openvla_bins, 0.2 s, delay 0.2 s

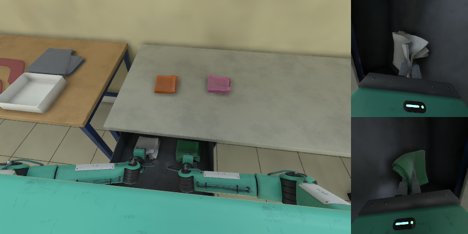R 62 214 835, 8 -19 98, 8 -98 -20, 12. L -165 190 853, 9 -19 98, -8 98 19, 11. Base. Head 6 54. Camera 1470, 0 -58 -81

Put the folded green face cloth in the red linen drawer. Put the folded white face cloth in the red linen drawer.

129 121 134 136 128 126 15 129 121 134 136 129 127 13 128 128 128 128 128
